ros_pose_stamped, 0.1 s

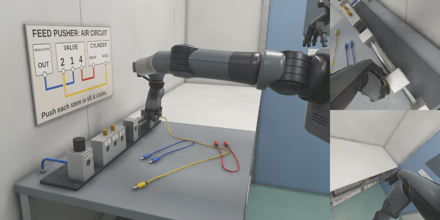R 534 -154 380, 0 0 -100, 100 0 0, 96, tips 17 -13 122, 29 106 124, 6 107 125, -18 107 121. L 599 520 71, 52 -26 -82, 73 -36 58, 6, tips 16 -37 123, 25 -60 124, 6 -59 124, -14 -43 56. Base. Camera -625 644 430, 96 -13 -26, -13 -99 0
right_pose: {position: {x: 0.5336, y: -0.1535, z: 0.3795}, orientation: {x: -0.707, y: -0.707, z: -0.001, w: 0.000}}
right_gripper: {position: 0.0960}
right_thumb: {thumb_x: 0.0168, thumb_y: -0.0127, thumb_z: 0.1219}
right_index: {index_x: 0.0291, index_y: 0.1059, index_z: 0.1235}
right_middle: {middle_x: 0.0056, middle_y: 0.1070, middle_z: 0.1246}
right_ring: {ring_x: -0.0180, ring_y: 0.1068, ring_z: 0.1211}
left_pose: {position: {x: 0.5986, y: 0.5196, z: 0.0713}, orientation: {x: 0.811, y: 0.501, z: 0.160, w: 0.259}}
left_gripper: {position: 0.0061}
left_thumb: {thumb_x: 0.0156, thumb_y: -0.0369, thumb_z: 0.1225}
left_index: {index_x: 0.0247, index_y: -0.0604, index_z: 0.1245}
left_middle: {middle_x: 0.0056, middle_y: -0.0586, middle_z: 0.1243}
left_ring: {ring_x: -0.0136, ring_y: -0.0430, ring_z: 0.0562}
base: {forward: 0.0000, left: 0.0000, turn_left: 0.000}

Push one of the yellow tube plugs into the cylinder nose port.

right_pose: {position: {x: 0.5355, y: -0.1512, z: 0.3789}, orientation: {x: -0.707, y: -0.707, z: 0.000, w: 0.000}}
left_pose: {position: {x: 0.6061, y: 0.5288, z: 0.0732}, orientation: {x: 0.809, y: 0.501, z: 0.165, w: 0.258}}
left_gripper: {position: 0.0000}
left_thumb: {thumb_x: 0.0199, thumb_y: -0.0575, thumb_z: 0.1138}
left_index: {index_x: 0.0237, index_y: -0.0489, index_z: 0.1202}
left_middle: {middle_x: 0.0056, middle_y: -0.0472, middle_z: 0.1183}
left_ring: {ring_x: -0.0135, ring_y: -0.0431, ring_z: 0.0561}
base: {forward: 0.0001, left: 0.0000, turn_left: 0.000}
